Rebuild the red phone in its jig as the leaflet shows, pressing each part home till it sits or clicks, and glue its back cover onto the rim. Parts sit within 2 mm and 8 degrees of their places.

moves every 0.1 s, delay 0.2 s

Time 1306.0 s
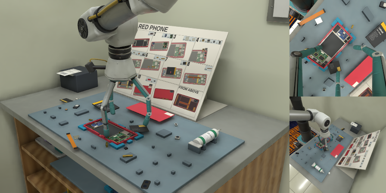C520 R486595448497599512553491584124t500432700i559534700m441535700e514487358

R498504499500500499500m499500500
R498507499
hold
R498504500
hold
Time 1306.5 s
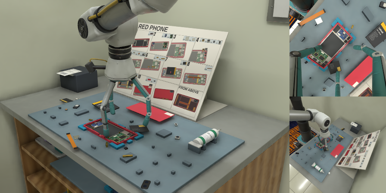C520 R485595447498599512553491584124t500431699i559534700m441534700e514488358

hold
Rt500500501
hold
hold
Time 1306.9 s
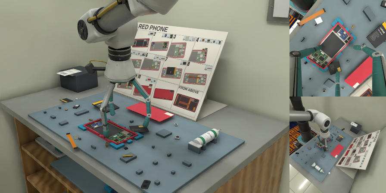C520 R485596448498599512553491584124t500432699i559534700m441534699e514488358

R498502500501500499500
hold
hold
hold
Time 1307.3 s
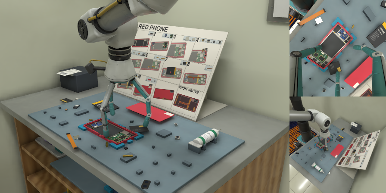C520 R485596448498599512553491584124t500431700i559534700m440534699e514488358

hold
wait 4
Rt500501499
hold
Rm501500500
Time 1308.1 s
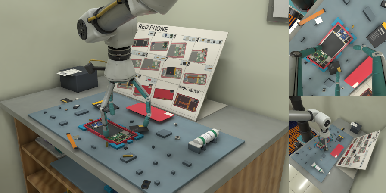C520 R485596448498599512553491584124t500431700i559534700m440534699e514488358

hold
hold
Rt500500501
R499499499500500501500
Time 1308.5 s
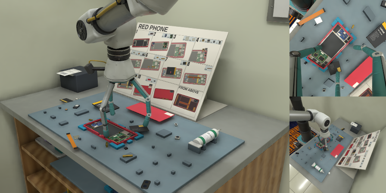C520 R485596448499599512553490584124t500432699i559534700m440534699e514488358

R499496499
R499495500m501500501
hold
Rm499500500
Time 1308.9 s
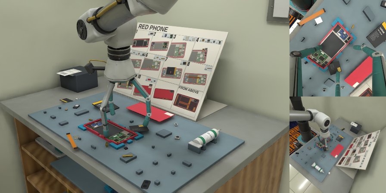C520 R485595447498599512553491584124t500432700i559534700m441535699e514488358

R498501499
R498504499
R498507499
R498507500
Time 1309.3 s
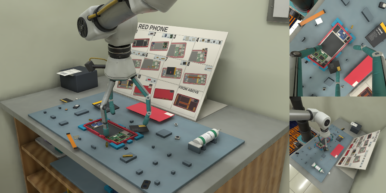C520 R485594448498599512553491584124t500432700i559534700m441534700e514487358

hold
hold
R499502499501500499500
hold
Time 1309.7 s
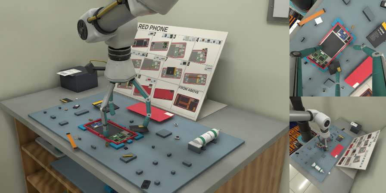C520 R485596448498599512553491584124t500432700i559534700m440534699e514488358

R498502499
hold
hold
hold
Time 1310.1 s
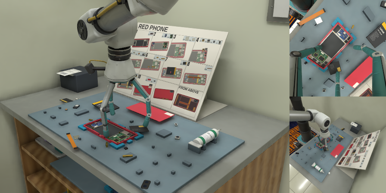C520 R485596448498599512553491584124t500431700i559534700m440534699e514488358

hold
hold
hold
hold
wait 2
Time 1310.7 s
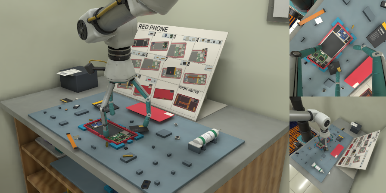C520 R485596448498599512553491584124t500432700i559534700m440534699e514488358

Rm501500500
hold
hold
hold
hold
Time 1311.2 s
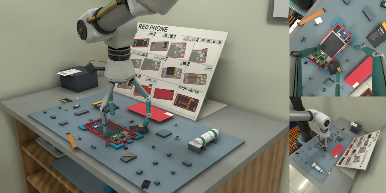C520 R485596448498599512553491584124t500431700i559534700m440534699e514488358

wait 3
R499499499500500501500
R499496499t500501500
R499496500m501499501
hold
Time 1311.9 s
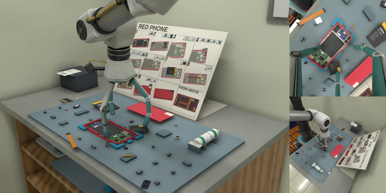C520 R485596448498599512553491584124t500432700i559534700m441535699e514488358

hold
Rt500499500m499500500
R498503499
R498506499500500499500
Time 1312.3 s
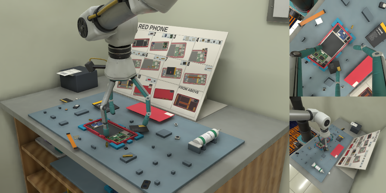C520 R485594448498599512553491584123t500432700i559534700m442534700e514488358

R498507499
hold
hold
hold
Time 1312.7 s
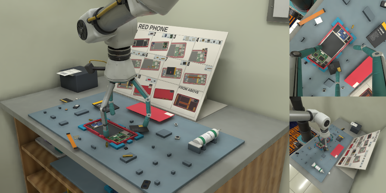C520 R485596448498599512553491584124t500431700i559534700m441534700e514488358

hold
hold
hold
hold
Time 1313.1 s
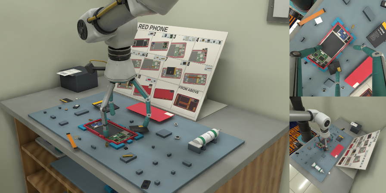C520 R485596448498599512553491584124t500431699i559534700m440534700e514488358

hold
hold
Rm501500499
Rt500501500
hold
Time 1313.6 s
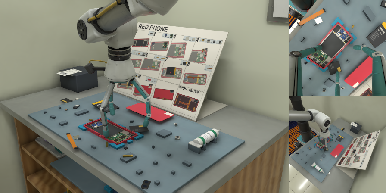C520 R485596448498599512553491584124t500431699i559534700m440534700e514488358

hold
Rm499500501
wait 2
Rm499501500
hold
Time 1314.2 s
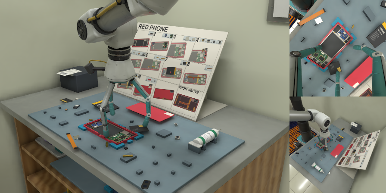C520 R485596448498599512553491584123t500432699i559534700m441534699e514488358

hold
hold
hold
R499499500t500500501
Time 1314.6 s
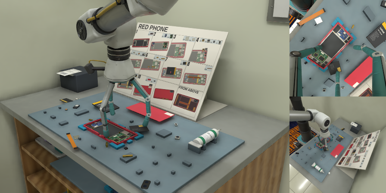C520 R485596448499599512553491584123t500432699i559534700m441534699e514489358

R499496500500500501500
R499496500
hold
Rt500500499
hold
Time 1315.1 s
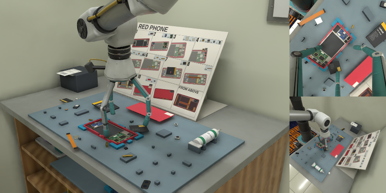C520 R485595448498599512553491584124t500432700i559534700m440534700e514488358

R498503499
R498506499
R498507499500500499500
hold
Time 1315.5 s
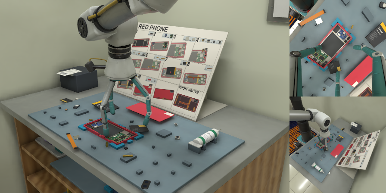C520 R485595448498599512553491584124t500432699i559534700m440534700e514488358

hold
hold
hold
hold
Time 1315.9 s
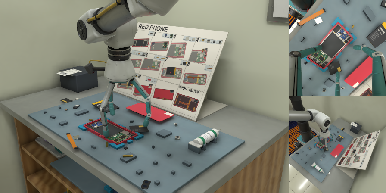C520 R485596448498599512553491584124t500432699i559534700m440534700e513489358

Rt500500501
hold
hold
hold
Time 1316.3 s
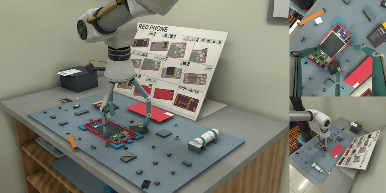C520 R485596448498599512553491584124t500432700i559534700m440534700e513489358

hold
hold
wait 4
Rt500500499m501500500
hold
